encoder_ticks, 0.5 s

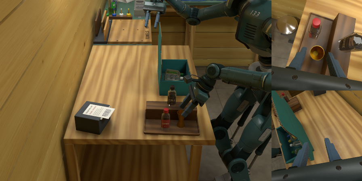R joints 51 43 -18 95 -95 96 -31, 527 -238 256, 29 60 -74, 90 -44 0, 40. L joints 68 73 -83 122 -128 59 52, 471 296 87, 53 -6 -85, -11 -99 0, 52. Torso joints 426. Base. Camera 798 1414 874, -10 -85 -52, -99 12 -1
2634,2535,1847,3130,967,3146,1699,40,2822,2879,1103,3431,596,2719,2636,52,426,0,0,2048

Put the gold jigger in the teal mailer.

2634,2535,1847,3130,967,3146,1699,40,2821,2864,1087,3410,582,2705,2641,52,426,0,0,2048
